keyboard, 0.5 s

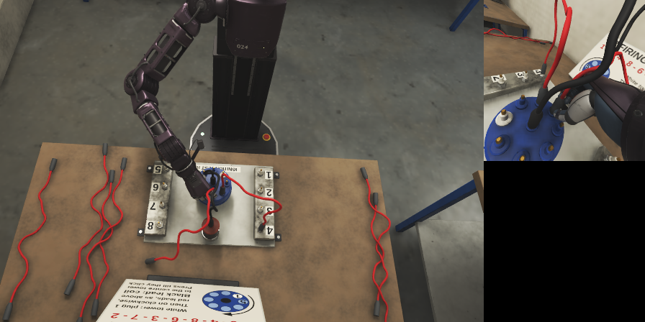R -12 1100 425, 32 95 6, 48 -11 -87, 20, tips 13 24 105, 20 57 106, 5 56 105, -8 34 55, -18 33 50. Base. Camera 2069, 7 90 44, 100 -8 0

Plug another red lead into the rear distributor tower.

> a76 r41 s20 z15 thumb 0 2 1 index -1 1 1 middle 0 -2 2
